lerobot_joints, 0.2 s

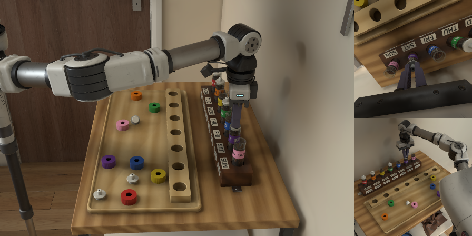R joints 21 102 -90 62 -80 95 -148, 876 114 130, 1 0 -100, -16 99 0, 11. Torso joints 600. Base. Camera 939 -804 696, -20 83 -53, 97 25 2
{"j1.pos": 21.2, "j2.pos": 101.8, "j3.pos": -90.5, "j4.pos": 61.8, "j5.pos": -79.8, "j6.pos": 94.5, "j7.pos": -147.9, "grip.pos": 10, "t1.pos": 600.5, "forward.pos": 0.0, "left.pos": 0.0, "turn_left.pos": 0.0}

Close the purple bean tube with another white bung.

{"j1.pos": 21.0, "j2.pos": 101.7, "j3.pos": -90.7, "j4.pos": 61.5, "j5.pos": -79.7, "j6.pos": 94.8, "j7.pos": -148.0, "grip.pos": 24, "t1.pos": 599.9, "forward.pos": 0.1, "left.pos": 0.0, "turn_left.pos": 0.0}
